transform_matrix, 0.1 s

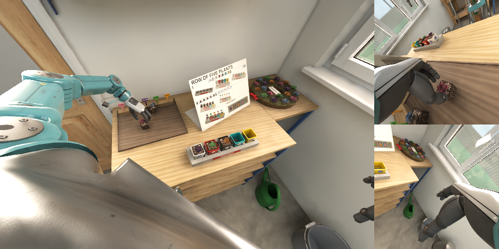R 370 -291 293, 0 0 -100, 95 -31 0, 96, tips 15 -12 123, 21 106 124, 4 106 125. L 370 514 85, 0 0 -100, -27 96 0, 44, tips 15 -17 125, 21 -76 125, 4 -77 125. Base. Head 32 52. Camera 91 40 655, 53 33 -78, 53 -85 0
right matrix: 0.309 0.951 0.002 0.370 0.951 -0.309 -0.001 -0.291 0.000 0.002 -1.000 0.293; gripper: 0.096; thumb: 0.015 -0.012 0.123; index: 0.021 0.106 0.124; middle: 0.004 0.106 0.125
left matrix: -0.964 -0.267 -0.005 0.370 -0.267 0.964 0.000 0.514 0.005 0.001 -1.000 0.085; gripper: 0.044; thumb: 0.015 -0.017 0.125; index: 0.021 -0.076 0.125; middle: 0.004 -0.077 0.125
base: 0.000 0.000 0.000
head: 0.560 0.902

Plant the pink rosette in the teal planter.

left matrix: -0.964 -0.267 -0.004 0.370 -0.267 0.964 0.002 0.514 0.003 0.003 -1.000 0.068; index: 0.021 -0.077 0.125
